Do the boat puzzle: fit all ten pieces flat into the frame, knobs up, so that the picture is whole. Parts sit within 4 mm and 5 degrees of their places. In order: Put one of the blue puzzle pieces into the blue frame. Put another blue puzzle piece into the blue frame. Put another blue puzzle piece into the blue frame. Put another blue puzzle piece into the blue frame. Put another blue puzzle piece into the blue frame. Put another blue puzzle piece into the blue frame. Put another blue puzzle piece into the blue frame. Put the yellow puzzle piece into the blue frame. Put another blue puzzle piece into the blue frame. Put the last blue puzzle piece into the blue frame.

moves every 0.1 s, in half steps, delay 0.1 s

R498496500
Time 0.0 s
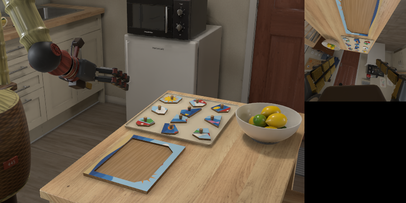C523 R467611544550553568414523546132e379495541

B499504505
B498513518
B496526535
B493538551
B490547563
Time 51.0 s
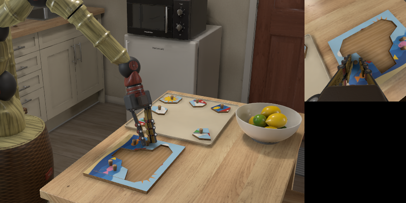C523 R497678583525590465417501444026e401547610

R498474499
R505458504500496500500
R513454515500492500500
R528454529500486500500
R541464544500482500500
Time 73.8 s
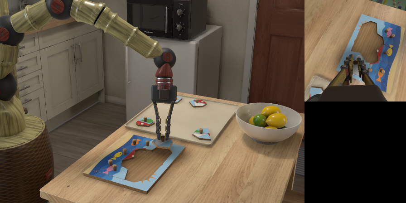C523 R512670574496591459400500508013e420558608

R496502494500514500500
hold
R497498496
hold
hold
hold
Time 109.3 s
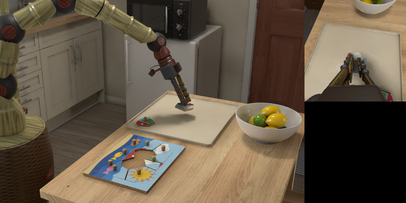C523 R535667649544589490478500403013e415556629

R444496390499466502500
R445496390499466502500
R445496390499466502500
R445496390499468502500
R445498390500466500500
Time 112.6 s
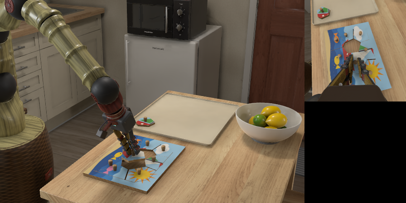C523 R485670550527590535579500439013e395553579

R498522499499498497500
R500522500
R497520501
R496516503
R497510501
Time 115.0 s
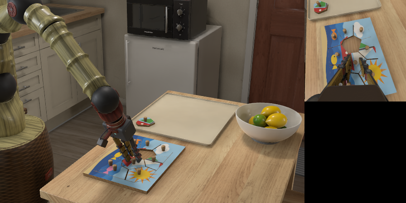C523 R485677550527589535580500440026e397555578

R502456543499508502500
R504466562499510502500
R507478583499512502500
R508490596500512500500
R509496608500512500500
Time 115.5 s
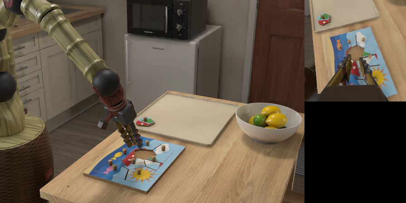C523 R487668562529590533575500434026e392549586

R507496612499512502500
R508494614499512502500
R508496614500512500500
R509496613500512500500
R509496613500510500500
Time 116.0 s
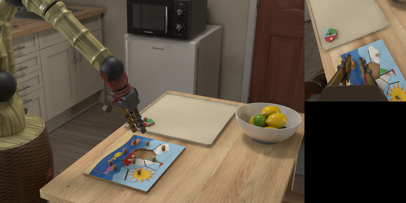C523 R490668590531591528567500426026e387545599

R510496611500510500500
R508498610502512501500
R507500607502512501500
R507506603502512501500
R507508589502512501500
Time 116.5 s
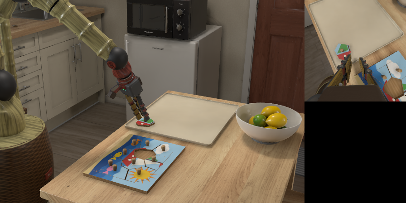C523 R492668618533591524559499419026e385543609

R506510571502510501500
R502508547500508500500
R502506529500506500500
R499500515
R498498504503502499500
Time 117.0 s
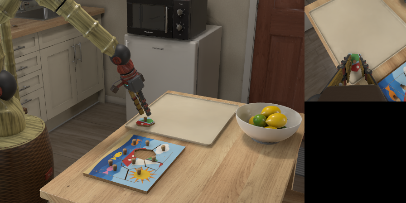C523 R494671635534592520552499415026e388543614

R498496499
hold
hold
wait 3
R497496496
hold
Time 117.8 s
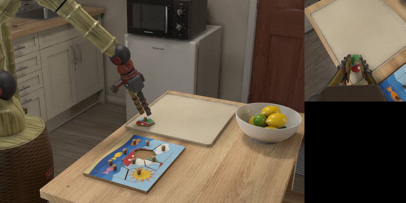C523 R494671636535591521551500414026e388543614

hold
hold
R497506496
R497516496
R499524497
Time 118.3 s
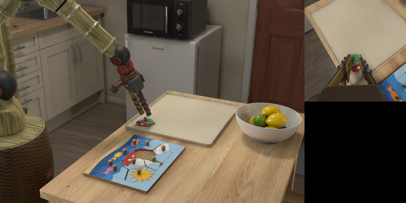C523 R494672635535591521551500414026e388543614

R498522499
R496518498
R496512498500500500474
R498506499
hold
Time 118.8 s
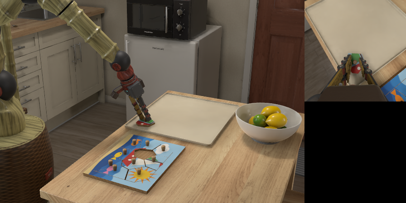C523 R494677635535591521551500414026e391545614

R498498499
hold
hold
hold
hold
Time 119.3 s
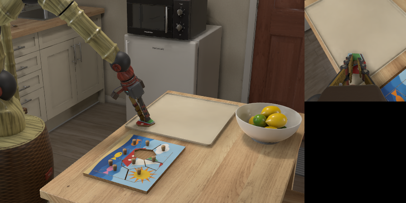C523 R494678635535591521551500414014e392545614

R498484499
R496470498
R497456492501508498500
R499452484500518500500e474486499
R501454470500528500500
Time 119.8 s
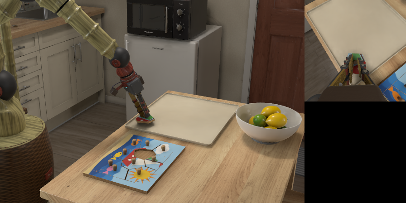C523 R494672634536591520548500412013e389543614

R500462458499536502500
R499478442500540500500
R499490431498540499500
R499498422498540499500
R500496420498540499500
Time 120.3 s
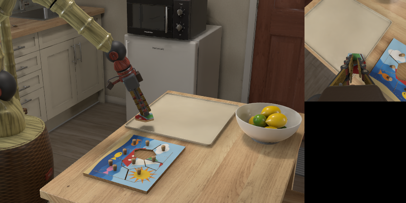C523 R494666622540591508519500402013e383540613

R498498420499540502500
R498498420499540502500
R501498419500540500500
R501498419498540499500
R499498418498542499500
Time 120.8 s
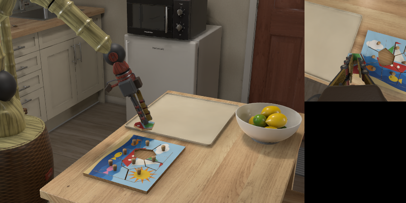C523 R494666602540591495485501401013e383539610

R499498418497542501500
R499498418497540501500
R501498419498540499500
R499502422500540500500
R499504427500540500500
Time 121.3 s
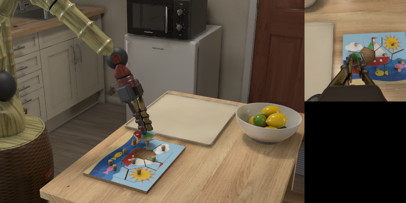C523 R495667582536591481452501412013e386541607

R499510436497540501500
R499510446498540499500
R498508462498534499500
R499506475498524499500
R499504488499514502500
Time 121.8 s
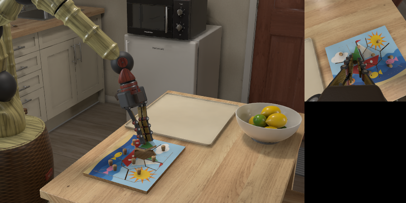C523 R495669568528592471427501432013e391544604

R497500496500506500500
R498496499
hold
hold
R498506499
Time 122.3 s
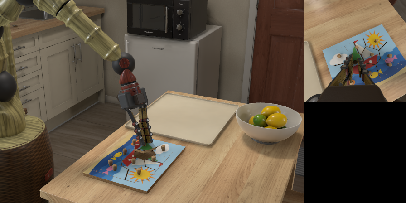C523 R494670568526591470424500435013e393545604

R496514498500498500500
R496522498
R498524499
R498522499
R498516499
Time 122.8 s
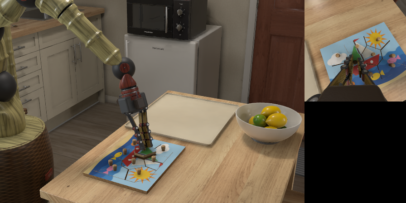C523 R494675568526592470424500435013e395547604

R498510499
R498508499
R498506499
R498504499
hold
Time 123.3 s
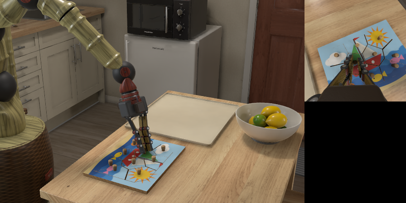C523 R495678567527592470424500435013e396548603

R496498498
hold
hold
R496498498500500500513
hold
hold
R498498499
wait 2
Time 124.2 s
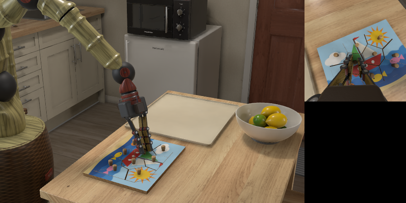C523 R494678567527592470424500435017e396548603

hold
hold
hold
hold
R498484499
R498468499
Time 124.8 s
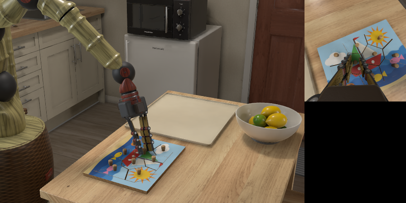C523 R494678567527592470424500434026e396548603

R496452498501496498500
R493446497501492498500
R487444494500486500500
R484444492500482500540
R479444492500480500540
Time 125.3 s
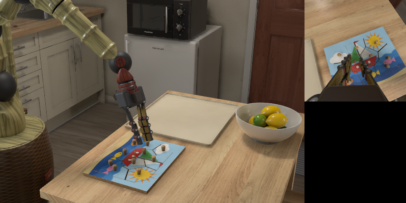C523 R493667567529591472429501429026e390544604

R476444491500482500540
R472444489499482502540
R472446489499482502540
R472446489500480500540
R472446489500480500538
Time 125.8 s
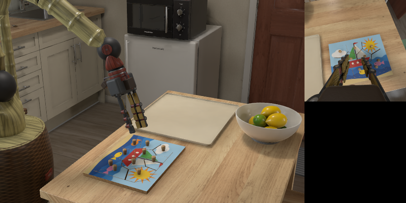C523 R487654565533591476442500419047e378537605

R472450489500482500500
R472458489500482500500
R476474491500482500500
R481488493500482500500
R487496494500484500500
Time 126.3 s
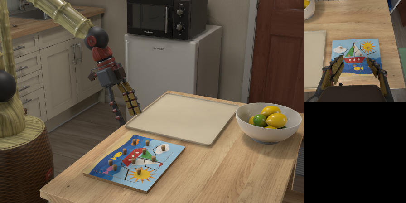C523 R480644563537591482456500410080e367534606

R491498496499488502500
hold
R496498500500498500500
hold
hold
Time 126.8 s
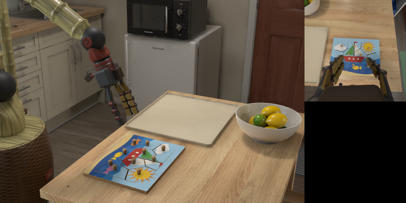C523 R479644562538591485463500407080e366534606

hold
hold
hold
hold
hold
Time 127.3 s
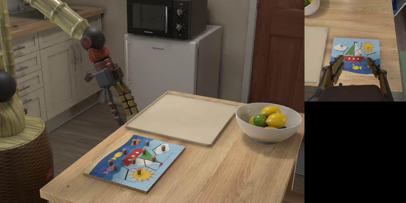C523 R479644562538591485463500407080e366534607

hold
hold
hold
hold
hold
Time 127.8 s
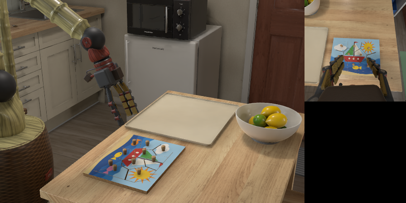C523 R479644562538591485463500407080e366534607

done
